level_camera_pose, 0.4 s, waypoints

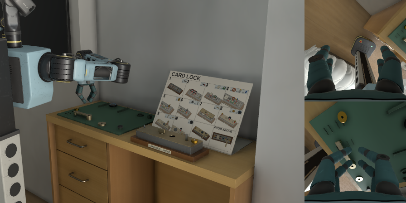R -336 523 1879, 0 100 -1, 91 0 42, 14, tips 19 -15 131, 19 15 131, -19 15 131, -19 -15 131. L -720 357 1913, 0 100 0, 100 0 -8, 112, tips 19 66 131, 19 -66 131, -19 -66 131, -19 66 131. Base. Camera 613, 0 27 96, 100 0 0
R416631720500600499591500542014t500500500i500500500m500500500r500500500 L320589728500600500600500492112t500500500i500500500m500500500r500500500 B500500500

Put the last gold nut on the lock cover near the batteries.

R398637737501600500567500574013t500500501
